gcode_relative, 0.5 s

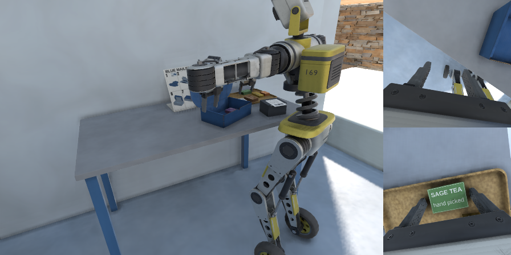R 607 -443 24, 31 -12 -94, -34 -94 0, 96. L 303 277 183, 17 0 -99, 0 -100 0, 70. Base. Camera -431 1036 575, 69 -59 -42, -68 -73 -8

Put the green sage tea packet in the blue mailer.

T1 G91 G1 X0.3 Y0.2 Z-1.2 A0.0 B0.0 C0.0 S53.5
